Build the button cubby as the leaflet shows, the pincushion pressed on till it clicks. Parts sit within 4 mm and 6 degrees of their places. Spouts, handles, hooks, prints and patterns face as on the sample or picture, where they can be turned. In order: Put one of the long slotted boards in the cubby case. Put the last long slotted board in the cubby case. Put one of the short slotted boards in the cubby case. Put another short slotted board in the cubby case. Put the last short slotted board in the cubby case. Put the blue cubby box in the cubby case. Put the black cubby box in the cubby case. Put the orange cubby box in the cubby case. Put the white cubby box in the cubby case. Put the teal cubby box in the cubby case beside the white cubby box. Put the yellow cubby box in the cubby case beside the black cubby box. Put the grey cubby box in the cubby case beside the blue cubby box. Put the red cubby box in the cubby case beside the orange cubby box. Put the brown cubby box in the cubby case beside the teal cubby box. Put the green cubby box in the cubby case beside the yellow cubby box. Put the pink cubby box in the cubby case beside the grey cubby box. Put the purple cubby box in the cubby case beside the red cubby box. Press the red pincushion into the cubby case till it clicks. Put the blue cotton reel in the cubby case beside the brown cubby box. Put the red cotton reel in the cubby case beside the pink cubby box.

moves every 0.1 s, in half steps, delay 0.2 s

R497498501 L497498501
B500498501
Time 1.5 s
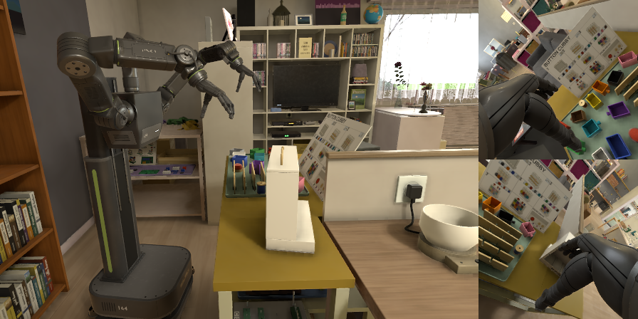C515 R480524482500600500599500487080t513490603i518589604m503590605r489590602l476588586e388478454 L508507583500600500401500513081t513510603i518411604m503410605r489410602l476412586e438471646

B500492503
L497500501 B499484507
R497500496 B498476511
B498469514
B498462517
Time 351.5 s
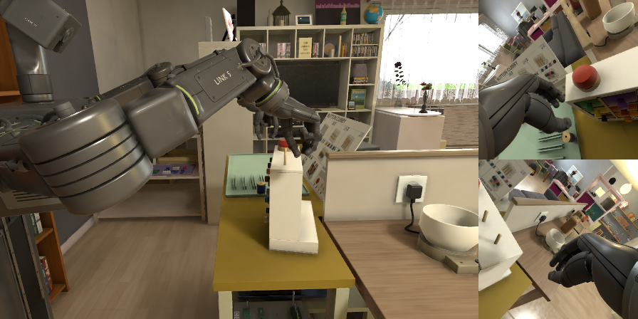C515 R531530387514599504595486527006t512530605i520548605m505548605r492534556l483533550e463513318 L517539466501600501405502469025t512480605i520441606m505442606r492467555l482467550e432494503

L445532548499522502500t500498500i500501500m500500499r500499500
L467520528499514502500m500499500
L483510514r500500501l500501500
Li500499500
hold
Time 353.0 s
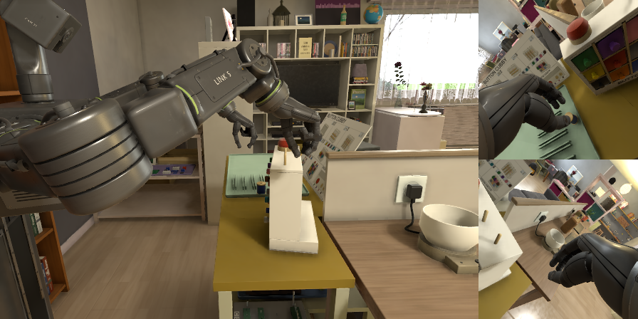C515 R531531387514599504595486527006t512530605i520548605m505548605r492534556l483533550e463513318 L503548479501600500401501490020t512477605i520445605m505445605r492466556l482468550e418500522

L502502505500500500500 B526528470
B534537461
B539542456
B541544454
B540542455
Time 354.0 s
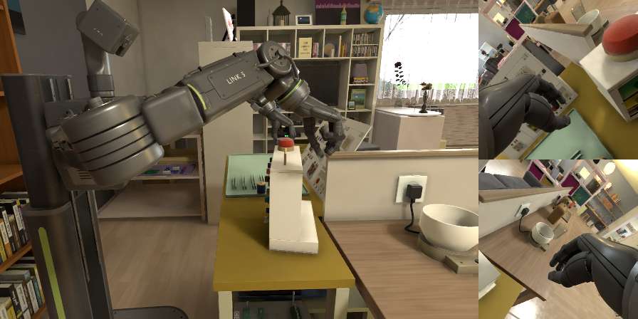C515 R543531389514599501599486504006t512530605i520548605m505548605r492534556l483533550e460513336 L537549484500600500401500513020t512477605i520445605m505445605r492466556l482468550e463500545

hold
hold
hold
hold
hold
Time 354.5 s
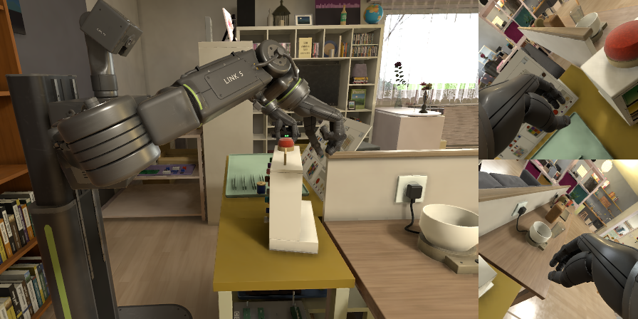C515 R543530387515599501599485503006t512530605i520548605m505548605r492534556l483533550e460513337 L538548483501600500401501514020t513477605i520445605m505445605r492466556l482468550e466500546

R496498500
hold
hold
hold
R497496496500492500500 L490512506t500505500i500495500m500495500
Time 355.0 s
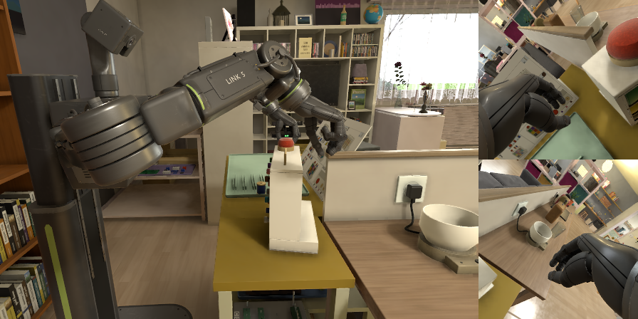C515 R543531388514599501599486503006t512530605i520548605m505548605r492534556l483533550e460513338 L538548484501600500401501514020t512477605i520445605m505445605r492466556l482468550e467500546

R498490487500482500500 L480530512t500511500i500489500m500489500
R499484477500466500500 L463558523t500511500i500489500m500489500
R500480466500452500500 L451582533
R501476460500440500500 L438600539499502502500
R501474455500436500500 L435606540e470546547
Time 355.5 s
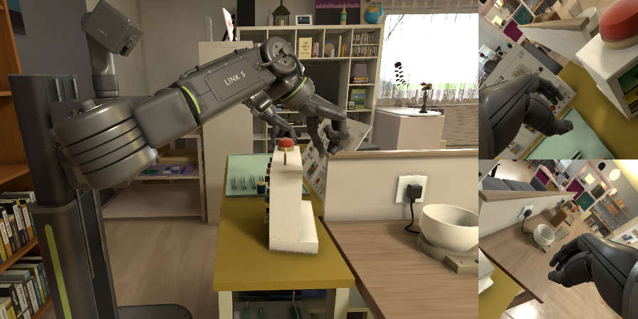C515 R543529385514599502598486516006t512530605i520548605m505548605r492534556l483533550e459514336 L535555486501600500401501514039t512486605i520435605m505434605r492466556l482468550e465502549

R502474454500436500500 L434608542e469546545
R503476456500440500500 L439600538
R502480467501450498500 L450580530502502501500
R500486479499464497500 L464556521
R499492490499480497500 L479530514
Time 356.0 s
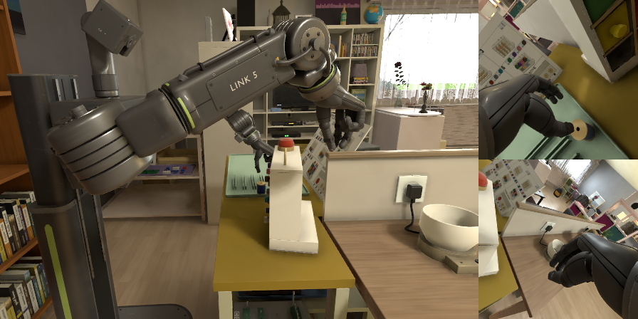C515 R544524375510599508580487558006t512530605i520548605m505548605r492534556l483533550e458515335 L521578495500600500401501515043t512489605i520433605m505433605r492466556l482468550e459512560

hold
R496498498 L496502503
hold
hold
L498506499
L498516499
